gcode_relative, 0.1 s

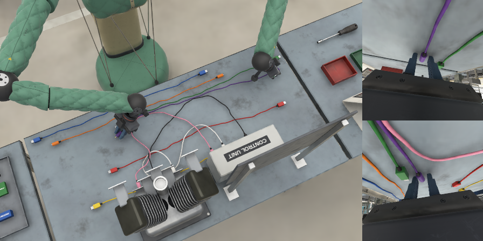R 735 -244 898, 16 -55 -82, 96 28 -1, 24. L 735 567 897, -1 58 -82, -100 -1 0, 27. Base. Camera 1294 -197 2401, -31 15 -94, 41 91 1

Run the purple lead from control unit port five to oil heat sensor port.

T2 G91 G1 X-0.2 Y-0.4 Z0.4
